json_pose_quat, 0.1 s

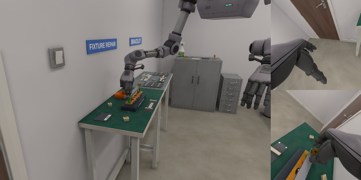R 482 -292 123, 0 0 -100, 77 64 0, 39, tips 16 18 125, 23 72 125, 5 72 125, -11 40 66, -27 38 60. L 382 348 240, 0 0 -100, -100 0 0, 96, tips 15 12 123, 26 -105 124, 5 -106 125, -16 -106 122, -40 -102 103. Base. Camera 1115 560 476, -59 -75 -30, -78 62 1
{"right": {"position": [0.482, -0.292, 0.123], "rotation": [0.001, -0.423, -0.906, 0.001], "gripper": 0.039, "thumb": [0.016, 0.018, 0.125], "index": [0.023, 0.072, 0.125], "middle": [0.005, 0.072, 0.125], "ring": [-0.011, 0.040, 0.066], "little": [-0.027, 0.038, 0.060]}, "left": {"position": [0.382, 0.348, 0.240], "rotation": [0.000, 0.707, -0.707, 0.000], "gripper": 0.096, "thumb": [0.015, 0.012, 0.123], "index": [0.026, -0.105, 0.124], "middle": [0.005, -0.106, 0.125], "ring": [-0.016, -0.106, 0.122], "little": [-0.040, -0.102, 0.103]}, "base": [0.000, 0.000, 0.000]}

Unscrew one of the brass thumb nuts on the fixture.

{"right": {"position": [0.481, -0.296, 0.124], "rotation": [0.002, -0.423, -0.906, 0.000], "gripper": 0.037, "thumb": [0.015, 0.021, 0.125], "ring": [-0.011, 0.040, 0.065], "little": [-0.027, 0.038, 0.059]}, "left": {"position": [0.381, 0.348, 0.240]}}
